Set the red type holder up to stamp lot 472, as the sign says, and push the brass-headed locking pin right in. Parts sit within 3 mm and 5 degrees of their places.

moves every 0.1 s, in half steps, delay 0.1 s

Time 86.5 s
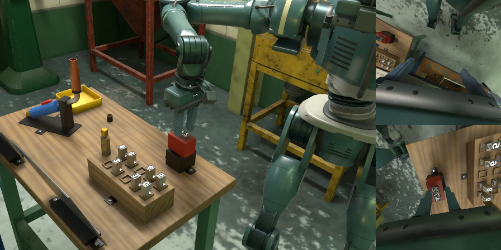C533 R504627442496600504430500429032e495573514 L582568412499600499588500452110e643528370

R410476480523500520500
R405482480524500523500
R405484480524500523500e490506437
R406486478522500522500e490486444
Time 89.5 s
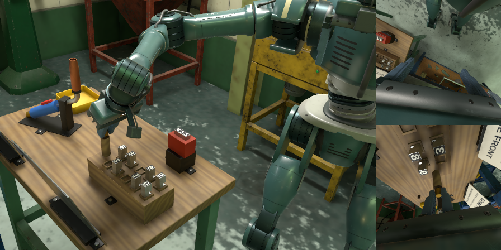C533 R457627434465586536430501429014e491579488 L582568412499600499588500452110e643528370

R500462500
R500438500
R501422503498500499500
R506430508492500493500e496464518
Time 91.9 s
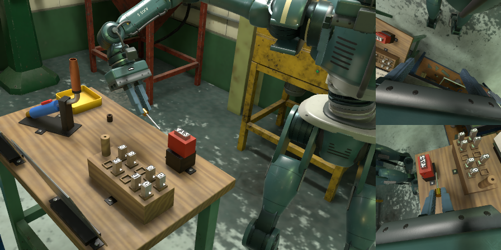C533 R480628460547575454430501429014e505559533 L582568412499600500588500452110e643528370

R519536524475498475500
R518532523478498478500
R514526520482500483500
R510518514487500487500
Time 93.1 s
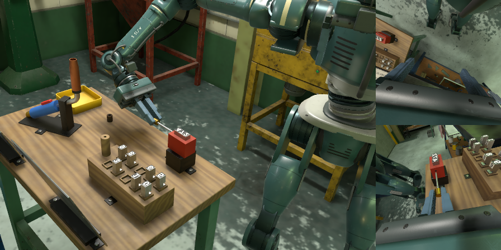C533 R487637465562551440430501428014e502562529 L582568412499600500588500452110e643528370

R511500491
R509500492
R506500496
hold
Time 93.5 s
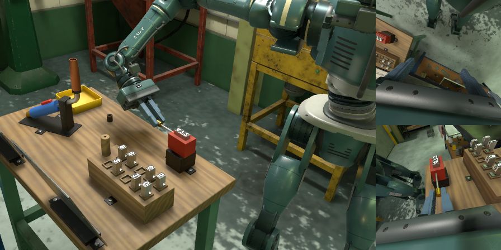C533 R489638463562551440430501428014e503562530 L582568412499600500588500452110e643528370

hold
R510500489
R523500476
R532500469500498500500
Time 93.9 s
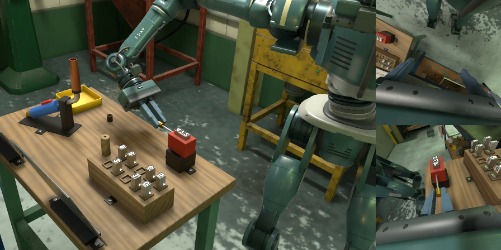C533 R491638462562551440430501428014e503562530 L582568412499600499588500452110e643528370

R534500467
R535502465
R531500470
R518500483
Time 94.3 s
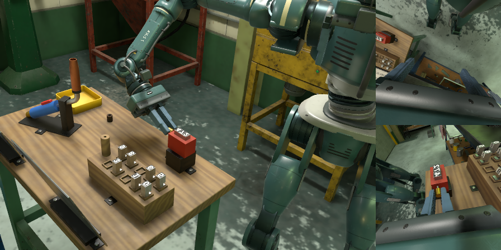C533 R498638454562551441431501428014e503562530 L582568412499600499588500452110e643528370

hold
R503498497
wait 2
R503498497499498497522
hold
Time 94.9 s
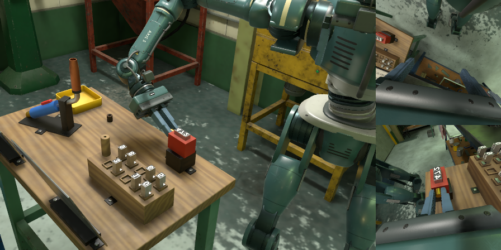C533 R499638453562551441430501428014e503562530 L582568412499600499588500452110e643528370

hold
hold
R500500494
hold
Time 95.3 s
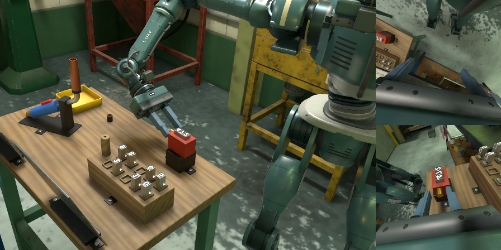C533 R500638454563550441431501427036e503562530 L582568412499600499588500452110e643528370

R496496499
R485488507
R473472523
R464454536
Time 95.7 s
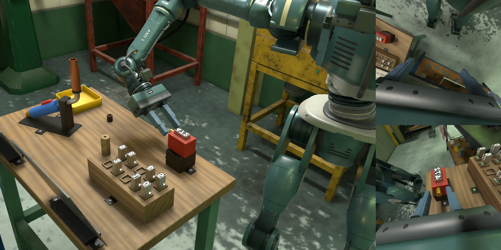C533 R497636455563550441431501427036e503562530 L582568412499600500588500452110e643528370

R462444538
R469440530
R478448522
R487464514
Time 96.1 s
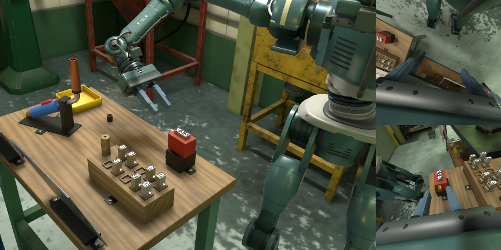C533 R490624462563550441431501428036e506558534 L582568412499600500588500452110e643528370

R491480508
hold
hold
R500500500
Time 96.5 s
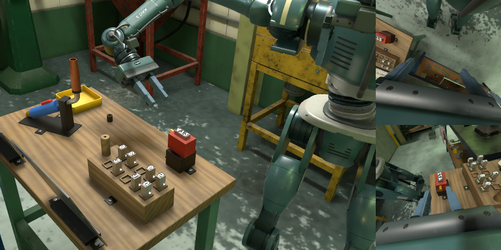C533 R489620464563550441431501428036e507557535 L582568412499600500588500452110e643528370

hold
hold
hold
hold
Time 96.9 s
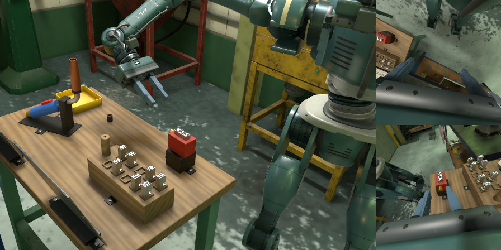C533 R489620464563550441431501428036e507557535 L582568412499600499588500452110e643528370

hold
hold
hold
hold
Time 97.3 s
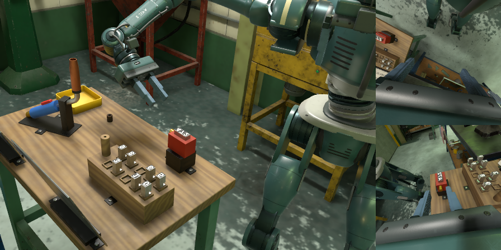C533 R489620464563550441431501428036e507557535 L582568412499600499588500452110e643528370

done
